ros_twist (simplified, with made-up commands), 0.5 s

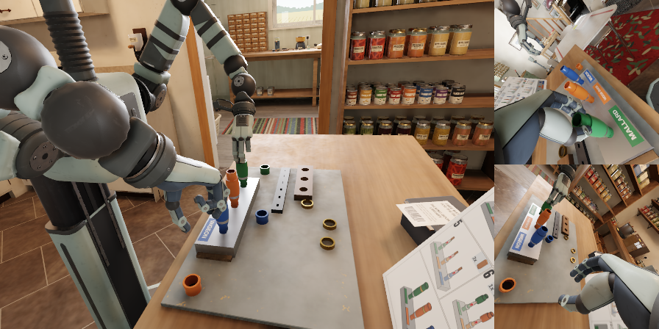R 427 -273 218, 0 1 -100, 58 81 1, 34, tips 13 16 105, 20 62 105, 5 62 105, -8 34 56. L 389 98 134, -2 -2 -100, -16 99 -1, 17, tips 13 -24 104, 21 -53 105, 5 -55 105, -9 -37 47. Base. Camera 582 -566 460, -23 86 -45, 97 22 -8

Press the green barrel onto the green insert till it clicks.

right_twist: {linear: {x: 0.002, y: 0.000, z: -0.001}, angular: {x: 0.00, y: 0.00, z: 0.00}}
right_gripper: {position: 0.034}
right_thumb: {thumb_x: 0.000, thumb_y: 0.000, thumb_z: 0.000}
right_index: {index_x: 0.000, index_y: 0.000, index_z: 0.000}
right_middle: {middle_x: 0.000, middle_y: 0.000, middle_z: 0.000}
right_ring: {ring_x: 0.000, ring_y: 0.000, ring_z: 0.000}
left_twist: {linear: {x: 0.002, y: 0.001, z: 0.009}, angular: {x: 0.00, y: 0.00, z: 0.00}}
left_gripper: {position: 0.016}
left_thumb: {thumb_x: -0.005, thumb_y: 0.035, thumb_z: 0.010}
left_index: {index_x: 0.004, index_y: -0.020, index_z: 0.007}
left_middle: {middle_x: 0.000, middle_y: -0.014, middle_z: 0.005}
left_ring: {ring_x: 0.000, ring_y: 0.000, ring_z: 0.000}
cmd_vel: {linear: {x: 0.000, y: 0.000}, angular: {z: 0.000}}
